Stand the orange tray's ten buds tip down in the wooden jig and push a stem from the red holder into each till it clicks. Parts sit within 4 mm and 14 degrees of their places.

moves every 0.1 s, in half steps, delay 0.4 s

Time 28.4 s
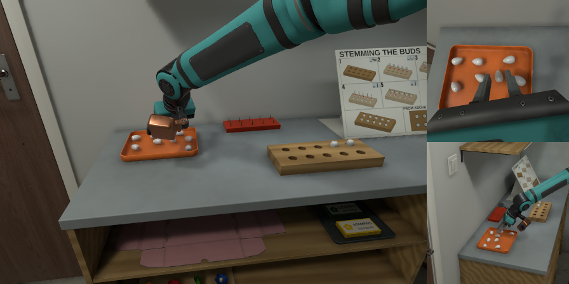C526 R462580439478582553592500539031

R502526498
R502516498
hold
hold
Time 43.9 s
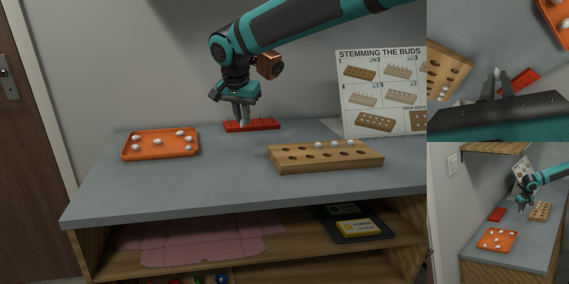C526 R521568424518593533413499549015

R610524462538464492500
R577530472526476497500
R547528482
R522518491504496499500
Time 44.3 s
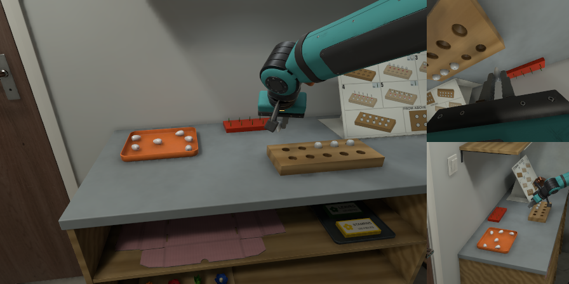C526 R546569417513575565402499520015

hold
hold
hold
R500498498
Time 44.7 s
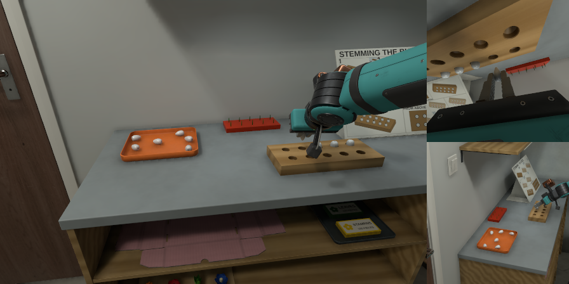C526 R559574412504564576400500506015

hold
hold
hold
R498498498
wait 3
R502502498
